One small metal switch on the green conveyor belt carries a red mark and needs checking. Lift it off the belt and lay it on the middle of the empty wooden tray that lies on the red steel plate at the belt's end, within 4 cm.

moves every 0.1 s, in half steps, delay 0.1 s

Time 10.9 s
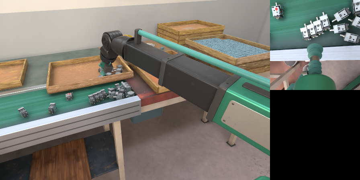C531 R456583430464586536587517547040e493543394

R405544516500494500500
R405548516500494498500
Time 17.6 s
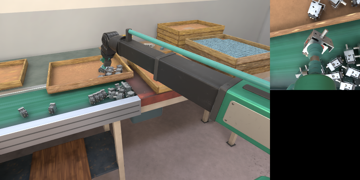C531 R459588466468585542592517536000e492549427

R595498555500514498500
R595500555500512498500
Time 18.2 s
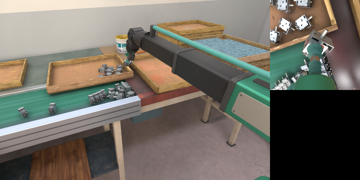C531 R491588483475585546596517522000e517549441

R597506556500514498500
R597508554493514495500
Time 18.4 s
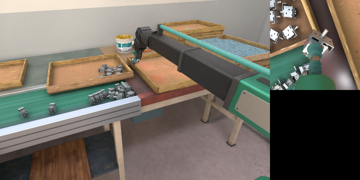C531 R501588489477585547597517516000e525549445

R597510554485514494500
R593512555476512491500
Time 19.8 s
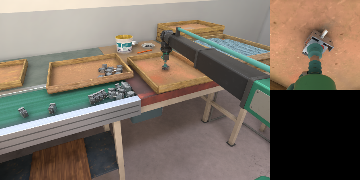C531 R545611514500600500600500492000e551563490

R500506500
hold
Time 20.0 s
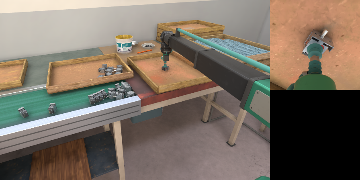C531 R545611514500600500600500492000e551563490

hold
R500506500498500500530
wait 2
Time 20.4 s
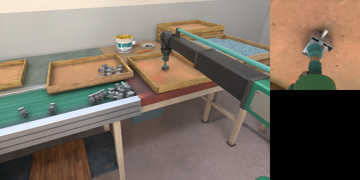C531 R545611514500600500600500492000e551564490

hold
hold
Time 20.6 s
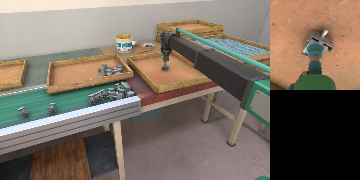C531 R545612514500600500600500492040e551564490

hold
hold
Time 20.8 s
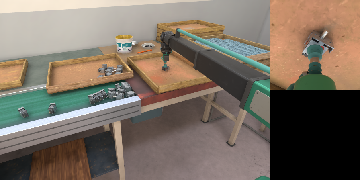C531 R545612514500600500600500492040e551564490

hold
R500494500502500502500
R500480500504500501500
R500462500510500502500
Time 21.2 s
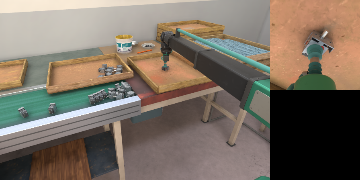C531 R545611514499600501600501492040e551562489

R502446498521500505500
R503438491527500506500
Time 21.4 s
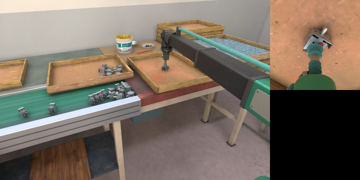C531 R545608514499600503600501492040e552560488

R504436485529500508500
R503438481531500507500
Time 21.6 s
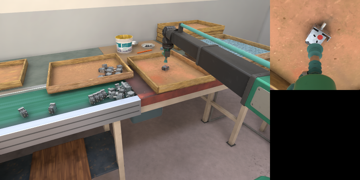C531 R546601514497599514600504492040e553555483

R507440477531500507500
R508444471529500508500
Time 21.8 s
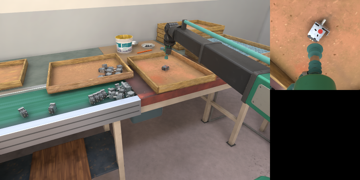C531 R546594512494597525599508493040e555550475

R509448464529500508500
R509456464527500506500
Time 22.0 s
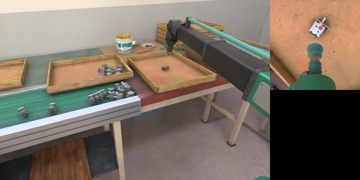C531 R547588509491593536599511494040e557546467

R508468471521500505500
R504482483515500504500
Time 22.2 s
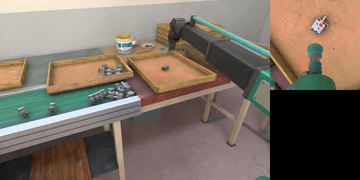C531 R548582504489588547599515496040e559543456

R501492494
hold
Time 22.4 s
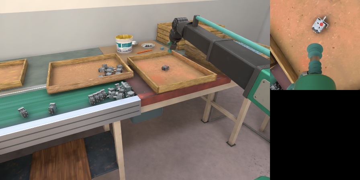C531 R548581502488585551599516496040e560543453

hold
hold
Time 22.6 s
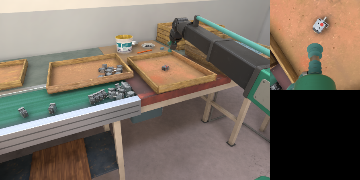C531 R548581502488585551599516496040e560543454

hold
hold
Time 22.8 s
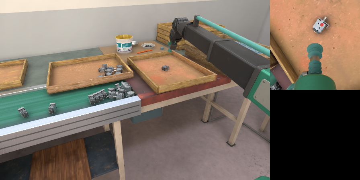C531 R548581502488585551599516496040e560543454

hold
hold
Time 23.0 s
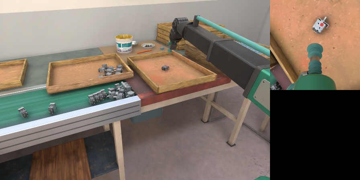C531 R548581502488585551599516496040e560543454

hold
hold
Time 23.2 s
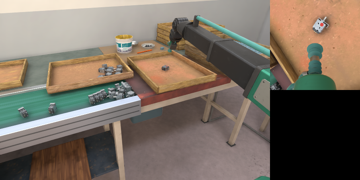C531 R548581502488585551599516496040e560543454

hold
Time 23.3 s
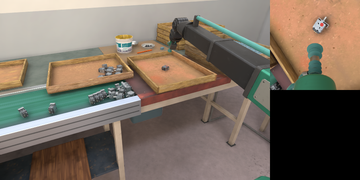C531 R548581502488585551599516496040e560543454

hold
hold
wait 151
done
